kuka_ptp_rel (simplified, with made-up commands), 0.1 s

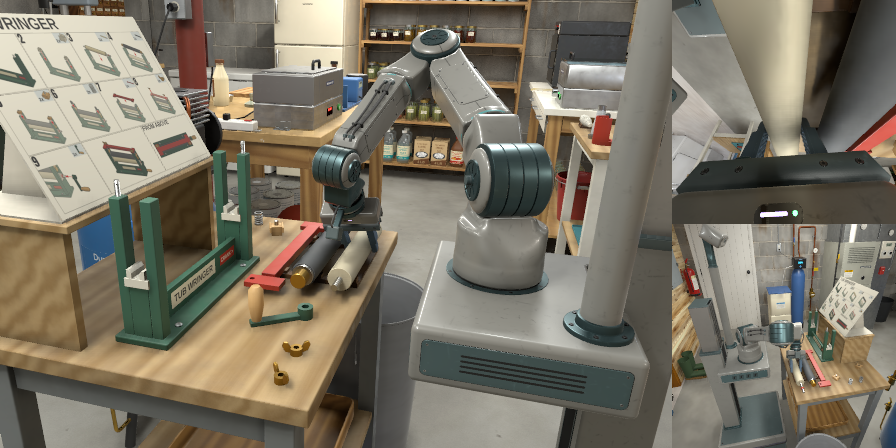R joints -111 -63 -105 145 -89 91 -20, 325 -144 33, -11 -51 -85, 99 1 -13, 44. Torso joints 464. Base. Camera 92 895 461, 25 -91 -34, -96 -27 2

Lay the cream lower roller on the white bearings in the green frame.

PTP_REL {A1 1.18, A2 1.66, A3 2.59, A4 0.12, A5 2.36, A6 0.12, A7 -1.26}
GRIP(34.9)
